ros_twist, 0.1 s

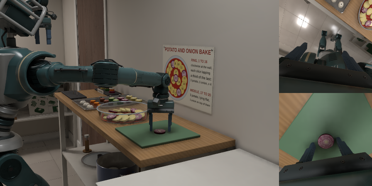R 420 -524 30, -1 0 -100, -66 75 1, 66. L 252 142 389, 0 0 -100, 0 -100 0, 110. Base. Camera -504 -1318 420, 70 69 -19, 70 -71 0

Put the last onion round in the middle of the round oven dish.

right_twist: {linear: {x: -0.003, y: 0.000, z: -0.009}, angular: {x: 0.00, y: 0.00, z: 0.00}}
right_gripper: {position: 0.066}
left_twist: {linear: {x: 0.000, y: 0.000, z: 0.000}, angular: {x: 0.00, y: 0.00, z: 0.00}}
left_gripper: {position: 0.110}
cmd_vel: {linear: {x: 0.000, y: 0.000}, angular: {z: 0.00}}
